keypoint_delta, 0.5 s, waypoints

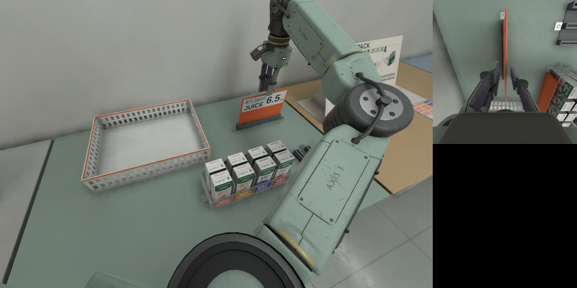R 185 331 573, 0 100 -1, 36 -1 -93, 23. Base. Head 15 48. Camera 1324, 0 74 67, 100 0 0

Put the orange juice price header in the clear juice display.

R499528501502500496498501504 B500500500 E500499
